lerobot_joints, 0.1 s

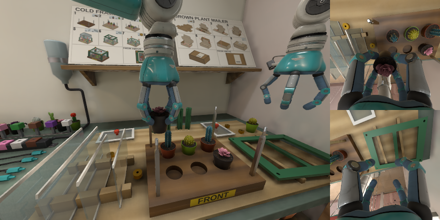R joints 107 95 -109 115 -74 76 8, 383 -421 1040, 0 0 -100, -89 -45 0, 61, tips 0 -37 123, 37 0 124, 0 37 123, -37 0 123. L joints 104 15 -84 80 -76 81 31, 408 -64 1019, 0 1 -100, 61 -80 0, 39, tips 0 27 123, 27 0 123, 0 -26 123, -26 0 123. Torso joints 471. Base. Camera 167 -21 1110, 93 -22 -29, -23 -97 0
{"right_j1.pos": 107.2, "right_j2.pos": 95.4, "right_j3.pos": -109.0, "right_j4.pos": 115.2, "right_j5.pos": -74.3, "right_j6.pos": 75.9, "right_j7.pos": 7.9, "right_grip.pos": 48, "right_thumb_x.pos": 0.0, "right_thumb_y.pos": -37.3, "right_thumb_z.pos": 122.8, "right_index_x.pos": 37.1, "right_index_y.pos": 0.0, "right_index_z.pos": 123.5, "right_middle_x.pos": 0.0, "right_middle_y.pos": 37.3, "right_middle_z.pos": 122.9, "right_ring_x.pos": -37.1, "right_ring_y.pos": 0.0, "right_ring_z.pos": 123.1, "left_j1.pos": 104.1, "left_j2.pos": 15.4, "left_j3.pos": -83.6, "left_j4.pos": 79.7, "left_j5.pos": -76.3, "left_j6.pos": 81.5, "left_j7.pos": 30.6, "left_grip.pos": 31, "left_thumb_x.pos": 0.0, "left_thumb_y.pos": 26.5, "left_thumb_z.pos": 123.0, "left_index_x.pos": 26.6, "left_index_y.pos": 0.0, "left_index_z.pos": 123.1, "left_middle_x.pos": 0.0, "left_middle_y.pos": -26.2, "left_middle_z.pos": 123.0, "left_ring_x.pos": -26.2, "left_ring_y.pos": 0.0, "left_ring_z.pos": 122.7, "t1.pos": 470.8, "forward.pos": 0.0, "left.pos": 0.0, "turn_left.pos": 0.0}

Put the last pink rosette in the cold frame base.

{"right_j1.pos": 107.2, "right_j2.pos": 95.4, "right_j3.pos": -109.0, "right_j4.pos": 115.3, "right_j5.pos": -74.3, "right_j6.pos": 75.9, "right_j7.pos": 7.9, "right_grip.pos": 49, "right_thumb_x.pos": 0.0, "right_thumb_y.pos": -36.7, "right_thumb_z.pos": 122.8, "right_index_x.pos": 38.0, "right_index_y.pos": 0.0, "right_index_z.pos": 123.4, "right_middle_x.pos": 0.0, "right_middle_y.pos": 37.5, "right_middle_z.pos": 122.9, "right_ring_x.pos": -36.5, "right_ring_y.pos": 0.0, "right_ring_z.pos": 123.0, "left_j1.pos": 101.4, "left_j2.pos": 10.4, "left_j3.pos": -85.8, "left_j4.pos": 80.3, "left_j5.pos": -79.8, "left_j6.pos": 77.4, "left_j7.pos": 30.5, "left_grip.pos": 20, "left_thumb_x.pos": 0.0, "left_thumb_y.pos": 17.6, "left_thumb_z.pos": 119.6, "left_index_x.pos": 12.8, "left_index_y.pos": 0.0, "left_index_z.pos": 117.7, "left_middle_x.pos": 0.0, "left_middle_y.pos": -12.5, "left_middle_z.pos": 117.7, "left_ring_x.pos": -13.3, "left_ring_y.pos": 0.0, "left_ring_z.pos": 117.6, "t1.pos": 470.8, "forward.pos": 0.0, "left.pos": 0.0, "turn_left.pos": 0.0}
